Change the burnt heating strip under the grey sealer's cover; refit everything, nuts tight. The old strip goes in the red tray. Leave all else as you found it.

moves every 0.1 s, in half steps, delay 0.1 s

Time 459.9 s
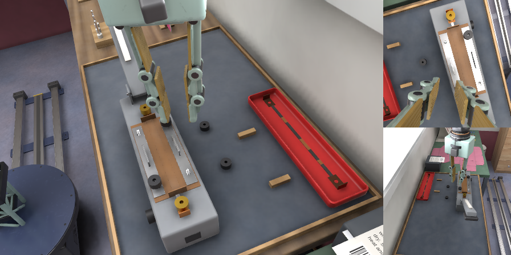C546 R486583341499600500400499500034e419401360

R569504463499424498500
R560514468500424496500
R546528475500422496500
R527546486498424497500
R513558494498430497500
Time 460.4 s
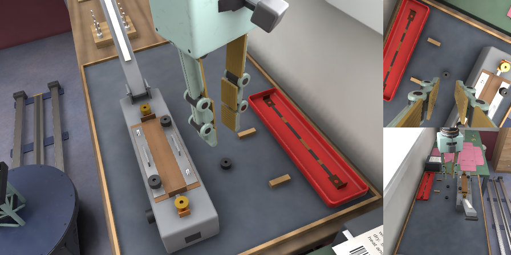C546 R501587333499600501424500435034e427412354

R503556498498444497500
R499544498499460498500
R500530500499478498500
R501520502499492498500
hold
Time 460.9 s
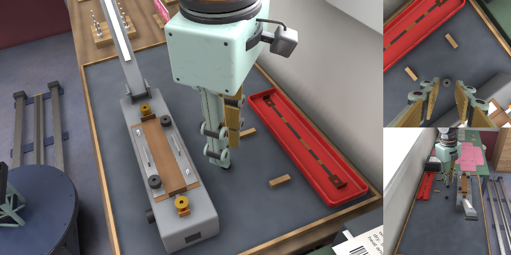C546 R502599332499600500455500411034e434420353

R500502500
hold
hold
hold
hold
R500514500
